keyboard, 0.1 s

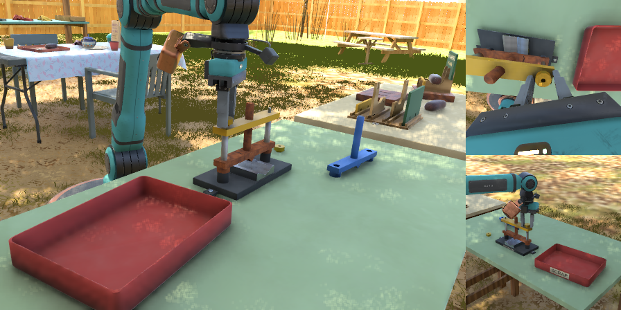R -2 216 798, 0 100 0, -26 0 -96, 38. Base. Camera 372, 2 35 94, 100 -6 0

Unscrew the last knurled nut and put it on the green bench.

> e4
